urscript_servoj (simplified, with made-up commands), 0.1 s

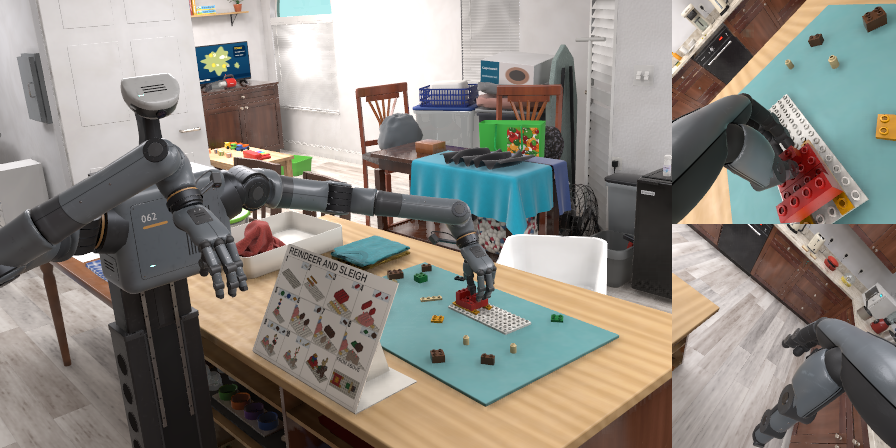R joints 75 67 -39 115 -108 97 -122, 495 -102 409, 0 0 -100, 100 0 0, 96, tips 17 -13 122, 29 106 123, 6 107 125, -18 107 121. L joints -8 71 11 53 106 -61 -63, 373 739 64, -1 0 -100, -98 20 1, 13, tips 17 -31 123, 25 -61 124, 6 -60 124, -14 -43 56. Torso joints 755. Base. Camera 1560 -649 862, -76 58 -30, 63 78 -8
right: servoj([1.3152, 1.1667, -0.6822, 1.9984, -1.8765, 1.6920, -2.1212])
right: rq_move(0)
right: set_thumb([0.017, -0.013, 0.122])
right: set_index([0.029, 0.106, 0.123])
right: set_middle([0.006, 0.107, 0.125])
right: set_ring([-0.018, 0.107, 0.121])
left: servoj([-0.1313, 1.2443, 0.1901, 0.9329, 1.8424, -1.0684, -1.0914])
left: rq_move(220)
left: set_thumb([0.017, -0.031, 0.123])
left: set_index([0.025, -0.061, 0.124])
left: set_middle([0.006, -0.060, 0.124])
left: set_ring([-0.014, -0.043, 0.056])
set_torso([0.755])
set_base([0.000, 0.000, 0.0000])

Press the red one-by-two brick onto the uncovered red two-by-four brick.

right: servoj([1.3137, 1.1693, -0.6805, 2.0007, -1.8752, 1.6913, -2.1211])
left: servoj([-0.1783, 1.2688, 0.2211, 0.9803, 1.8538, -1.0693, -1.0560])
left: rq_move(214)
left: set_thumb([0.017, -0.029, 0.123])
left: set_index([0.025, -0.063, 0.124])
left: set_middle([0.006, -0.062, 0.124])
left: set_ring([-0.013, -0.043, 0.056])
set_base([0.000, 0.000, 0.0004])
